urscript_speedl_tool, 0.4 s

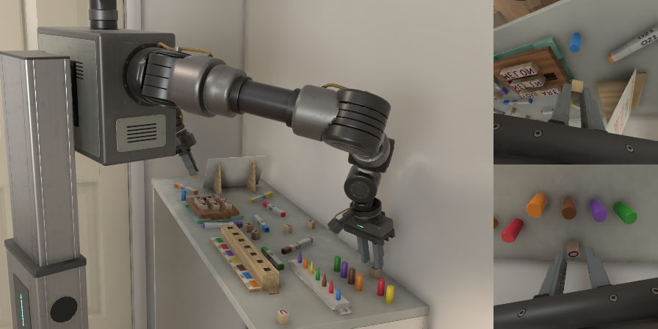R 307 552 1235, 21 96 17, -63 0 78, 29. L -157 498 1769, 43 90 -9, 20 0 98, 15. Base. Camera 597, 1 26 97, 100 -3 0

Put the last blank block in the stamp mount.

speedl(in_tool([0.000, 0.000, 0.000, 0.00, 0.00, 0.00]), a=5) # right
rq_move(188) # right
speedl(in_tool([0.195, 0.075, 0.045, -0.02, 0.00, -0.04]), a=5) # left
rq_move(237) # left
set_base([0.000, 0.000, 0.000])
